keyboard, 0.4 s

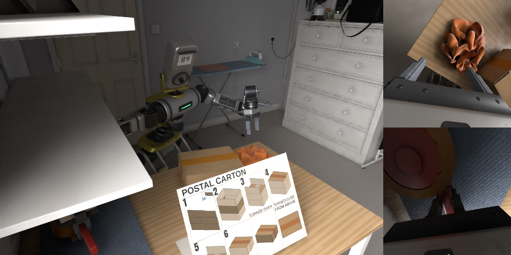R -378 679 592, 3 100 -3, 77 0 63, 22. L 321 607 1190, 9 95 -28, -60 -18 -78, 100. Base. Camera 1495, -1 44 90, 100 2 0

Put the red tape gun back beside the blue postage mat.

R> a17 f21 s16 i2 e9 x22
